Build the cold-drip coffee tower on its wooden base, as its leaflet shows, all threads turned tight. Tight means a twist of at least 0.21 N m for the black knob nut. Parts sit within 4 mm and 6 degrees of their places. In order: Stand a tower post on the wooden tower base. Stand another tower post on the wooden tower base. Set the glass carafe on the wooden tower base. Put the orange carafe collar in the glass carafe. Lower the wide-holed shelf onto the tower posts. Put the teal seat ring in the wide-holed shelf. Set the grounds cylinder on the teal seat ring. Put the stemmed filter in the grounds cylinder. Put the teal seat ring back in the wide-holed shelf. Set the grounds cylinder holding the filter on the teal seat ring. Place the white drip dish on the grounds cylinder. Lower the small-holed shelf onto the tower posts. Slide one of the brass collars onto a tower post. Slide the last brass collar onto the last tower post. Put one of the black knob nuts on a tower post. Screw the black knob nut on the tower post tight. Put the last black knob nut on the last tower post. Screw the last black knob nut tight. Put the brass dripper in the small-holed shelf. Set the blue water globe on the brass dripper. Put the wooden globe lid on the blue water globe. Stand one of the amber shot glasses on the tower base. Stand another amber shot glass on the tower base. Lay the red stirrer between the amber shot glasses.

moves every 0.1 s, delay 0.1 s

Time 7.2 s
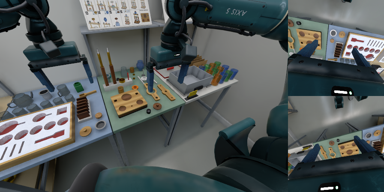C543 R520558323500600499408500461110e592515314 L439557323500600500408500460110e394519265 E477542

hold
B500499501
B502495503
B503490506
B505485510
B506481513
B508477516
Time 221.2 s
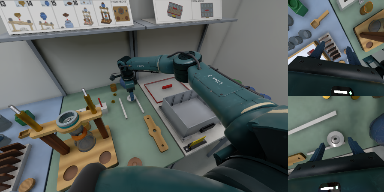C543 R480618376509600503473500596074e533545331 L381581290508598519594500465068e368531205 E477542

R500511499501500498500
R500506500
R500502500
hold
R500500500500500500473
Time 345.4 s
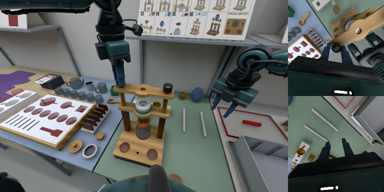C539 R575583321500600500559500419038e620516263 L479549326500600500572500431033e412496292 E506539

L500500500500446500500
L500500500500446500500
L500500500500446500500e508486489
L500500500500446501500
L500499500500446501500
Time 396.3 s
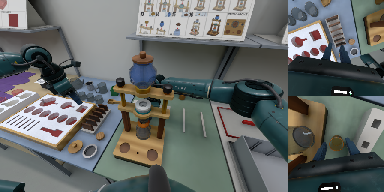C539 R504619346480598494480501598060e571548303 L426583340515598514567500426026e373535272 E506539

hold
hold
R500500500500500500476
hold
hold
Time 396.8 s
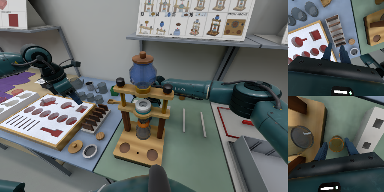C539 R504619346480598495480501598044e571549303 L426583340515598514567500426026e373535272 E506539

hold
hold
hold
hold
R500500500500500500490
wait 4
R500494500
R501487500
R506476498499503501500
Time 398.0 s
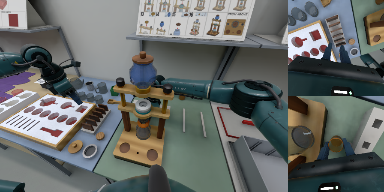C539 R504615346480598495480501598043e572547303 L426583340515598514567500426026e373535272 E506539

R513468494498505501500
R523465489497506501500 L500500500
R532467485496507501500
R539472482496507501500
R543476480495507500500
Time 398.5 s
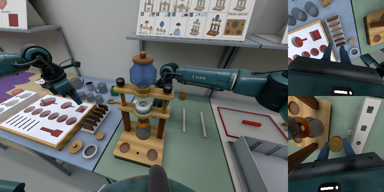C539 R520598338477597492493506600043e588538297 L426583340515598514567500426026e373535272 E506539

R544479479495507500500e541488477
R544481478495506500500e540489474
R543483475496505500500e539492471
R541482472497505500500e537491468
R536482466497505500500
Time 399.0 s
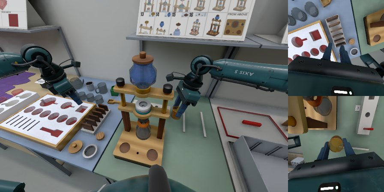C539 R540589326475596489503512599043e609533283 L426583340515598514567500426026e373535272 E506539

R529482461497505500500
R517483456498505500500
R506484452499504499500
R494488451500504499500
R484492453500504499500
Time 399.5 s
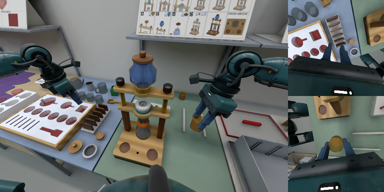C539 R547580303475596490511513598043e622530266 L426583340515598514567500426026e373535272 E506539

R474498459501503499500e499492500
R466506467502503499500e489490514
R460515481503502499500e479491528
R457522493503502500500e470495537
R457527504503502500500
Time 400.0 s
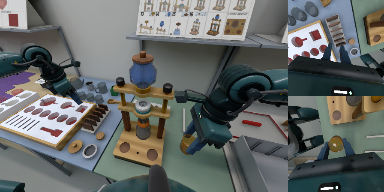C539 R529585289478597496517508598043e614526276 L426583340515598514567500426026e373535272 E506539

R459530511504502499500
R462530514505502499500
R466528512504501500500
R475525509503501500500
R484521507
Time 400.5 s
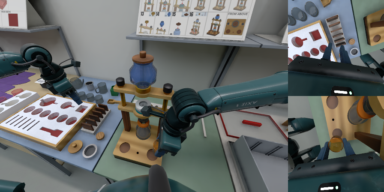C539 R510601295480598503520501598043e595530293 L426583340515598514567500426026e373535272 E506539

R492516504
R497511502501500500500e496502503
R500507500
hold
R500501500
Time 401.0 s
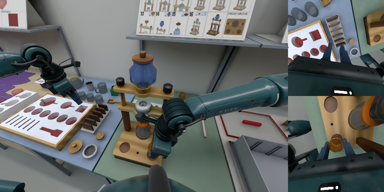C539 R509606296480598504520500598043e592532295 L426583340515598514567500426026e373535272 E506539

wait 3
R500501500
R500504500
R499505501
R499505501
R499505501
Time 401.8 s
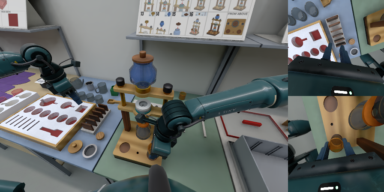C539 R508607296480598504520500598043e591534295 L426583340515598514567500426026e373535272 E506539

R500506501499500499500
R500506500
R499504500
R499502500
R500502500
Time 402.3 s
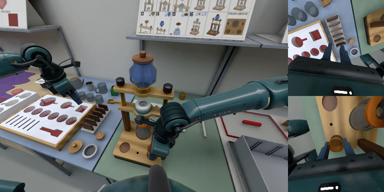C539 R508610296481598503520501598043e590535296 L426583340515598514567500426026e373535272 E506539

R500503500
R500504500
R500504500
R500504500
R500504500
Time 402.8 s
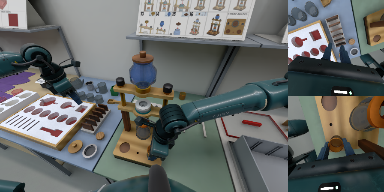C539 R508612296481598503520501598043e590536296 L426583340515598514567500426026e373535272 E506539

R500500500
hold
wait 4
R500500500500500500511
hold
hold
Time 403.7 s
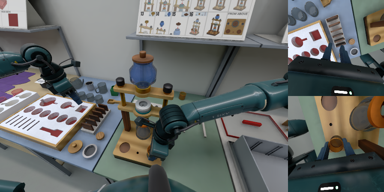C539 R508612296481598503520501598052e590536296 L426583340515598514567500426026e373535272 E506539

hold
hold
R500495500
R500488500
R501480500
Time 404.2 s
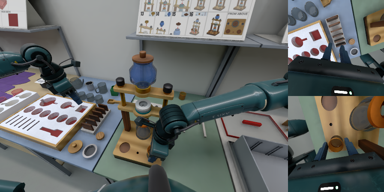C539 R508610296480598503520501598054e591535296 L426583340515598514567500426026e373535272 E506539

R502476499
R511481493499501501500
R522490486497502501500
R533499483496503501500
R539505484496504501500
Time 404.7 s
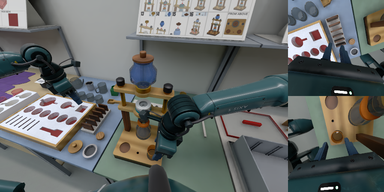C539 R517602291479598501523504597054e601532289 L426583340515598514567500426026e373535272 E506539

R545509495496505502500e545507463
R549510509497506501500
R550510520499507501500
R548509526500507500506
R545509531501508500500
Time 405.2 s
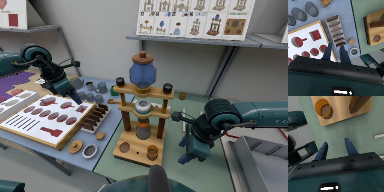C539 R542607296476597500534509594054e622537268 L426583340515598514567500426026e373535272 E506539

R543508534501510500500
R541507538501511500500
R538506542502511500500e504500492
R533504546503512500500e498499503
R527502549503513500500e494500511
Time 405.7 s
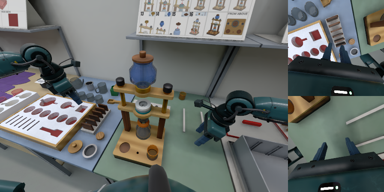C539 R563610317476597507552507585060e626538261 L426582340515598514567500426026e373535272 E506539

R521501551502514500500
R515499554503515501500
R509496557504516501500
R505496557504517500500
R500495557504518500500
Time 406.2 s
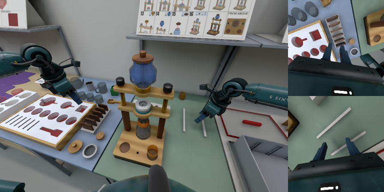C539 R571609343477596517571505570060e619539273 L426582340515598514567500426026e373535272 E506539

R496494556504518501500e472498532
R494493554505518501500
R493493553505519501500
R493495551505519500500
R494495549505519500500
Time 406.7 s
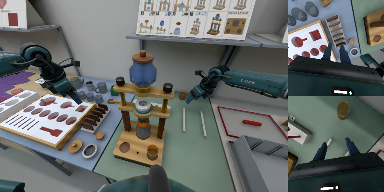C539 R569606375485594531592502539060e602540289 L426582340515598514567500426026e373535272 E506539

R494497546505518500500
R494499543505518501500
R495502533504514500500
R496505521503510500500
R498504511502506500500
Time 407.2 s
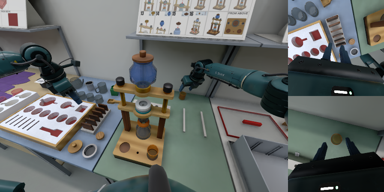C539 R567606394495592540599500513060e583544300 L426582340515598514567500426026e373535272 E506539

hold
R499501501
hold
hold
hold
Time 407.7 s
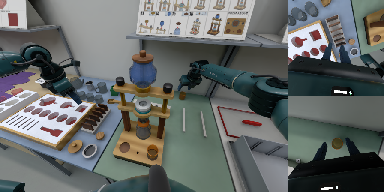C539 R567607395495591541599500511060e581545300 L426582340515598514567500426026e373535272 E506539

R500505499
R500511498499500500500
R500520498
R499524499499500500500
R500520500
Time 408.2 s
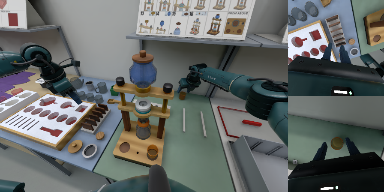C539 R567615395496592539599500510060e580549300 L426582340515598514567500426026e373535272 E506539

R500513500
R500506500
hold
hold
R500500500500500500477
hold
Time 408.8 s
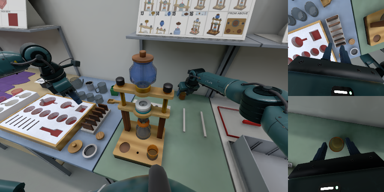C539 R567618395496592539599500511057e578551301 L426582340515598514567500426026e373535272 E506539

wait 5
R500500500500500500490
hold
hold
hold
hold
R500494500
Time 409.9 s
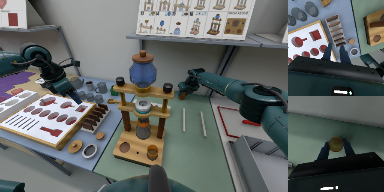C539 R567618395496592539599500511042e578551301 L426582340515598514567500426026e373535272 E506539

R500486499
R501477492500498500500
R501471483499497500500
R503468471499496501500
R502469460499495501500
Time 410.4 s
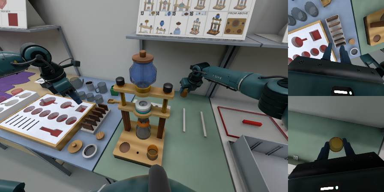C539 R567606388494592539599500514042e592541296 L426582340515598514567500426026e373535272 E506539

R503473453499495501500e545471471
R503477450498495500500
R501479449498495500500
R498480449499496501500
R493480451499496501500
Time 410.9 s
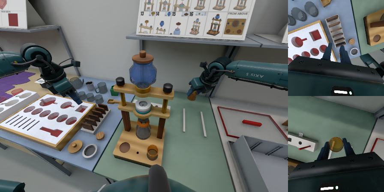C539 R568593362490592538597501523042e613530279 L426582340515598514567500426026e373535272 E506539

R488479452499496500500
R482479453499496500500e515488477
R478479455500496500500e510487481
R474479457500496500500e506488486
R471479458499496500500e503489491
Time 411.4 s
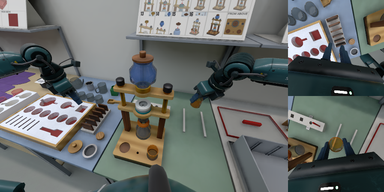C539 R557581335488592537595501530042e620523267 L426582340515598514567500426026e373535272 E506539

R469479460499496501500e499487495
R467479462499496501500
R465479463500496500500
R463479464500496500500
R462480465500496500500
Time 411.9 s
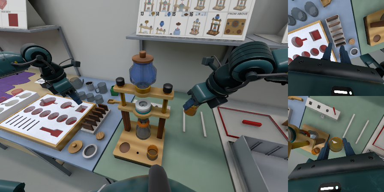C539 R540571317485592537593501536042e617516267 L426583340515598514567500426026e373535272 E506539

R461481466499497500500e478474512
R460483467499497500500e473472513
R458484468500497501500e469473513
R457488469500497501500e464474515
R455491471500497500500e458474516
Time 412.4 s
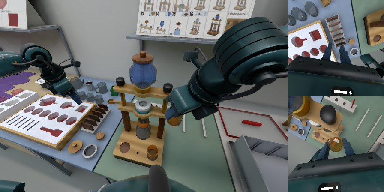C539 R519562299483592536591501541042e602501275 L426583340515598514567500426026e373535272 E506539

R453498476500497500500e452478517
R452507482500497501500e448484518
R455519492500497501500e449493520
R460529501500497501500e452502521
R467537511500497500500
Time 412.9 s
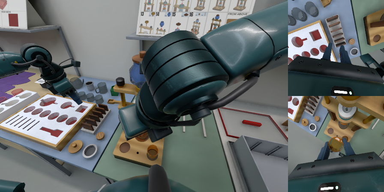C539 R495568292482592536589500546042e575494285 L426583340515598514567500426026e373535272 E506539

R474542518
R478545520501498501500
R480546519501497501500
R483544517
R487541514500498500500e479524512
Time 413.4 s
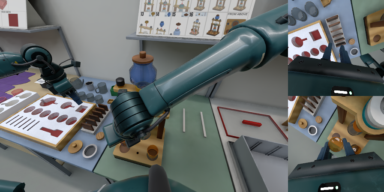C539 R481594302480592535587500549042e558507295 L426583340515598514567500426026e373535272 E506539

R492533509
R496525505
R499518502
R500513501
R500507501
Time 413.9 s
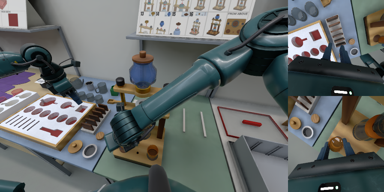C539 R480605304480591535587500550042e553515299 L426583340515598514567500426026e373535272 E506539

R500503501
hold
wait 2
R500501500
R500504500
R500505500
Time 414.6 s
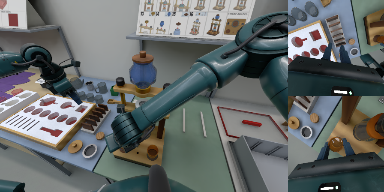C539 R480606304480591535587500550042e552516299 L426583340515598514567500426026e373535272 E506539

R500506500
R500506501
R500506501
R500505501
R500504500
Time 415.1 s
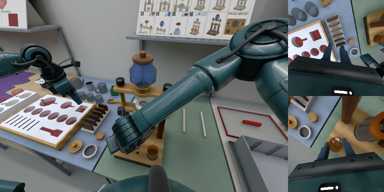C539 R479609305480591535587500550042e551518300 L426583340515598514567500426026e373535272 E506539

hold
R500502500
R500503500
R500504500
R500504500
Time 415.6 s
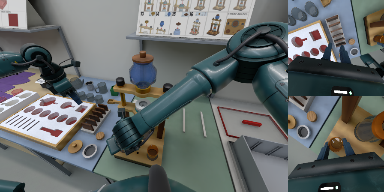C539 R479610305480591535587500550042e551519300 L426583340515598514567500426026e373535272 E506539

R500504500
R500504500e496499499
R500500500e500500500
hold
hold
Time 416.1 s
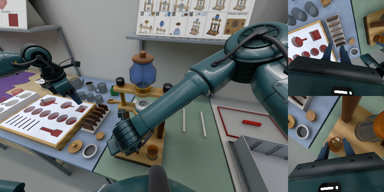C539 R479611305480591535587500550042e551520300 L426583340515598514567500426026e373535272 E506539

hold
hold
hold
R500500500500500500512
hold
hold
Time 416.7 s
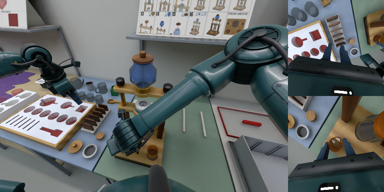C539 R479611305480591535587500550053e551520300 L426583340515598514567500426026e373535272 E506539

hold
R500498500
R500493500
R500486500
R500476500501500500500
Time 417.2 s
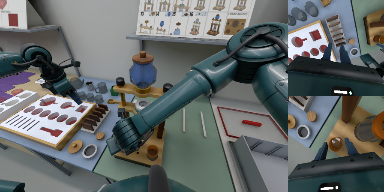C539 R479608305480591535587500550054e552518300 L426583340515598514567500426026e373535272 E506539

R500467501502501499500
R502459501504504498500
R503452502507507498470e501467484
R506448502508508498500e502464481
R509447501507508498500e507467480
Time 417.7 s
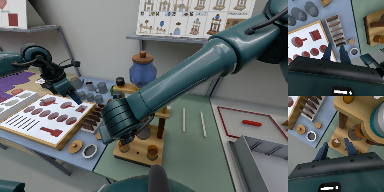C539 R481585305486588545590493542044e554503293 L426583340515598514567500426026e373535272 E506539

R514447499504508498500
R518448498502508499500
R524452497500509500500
R532457495499509501500
R540466494498509501500
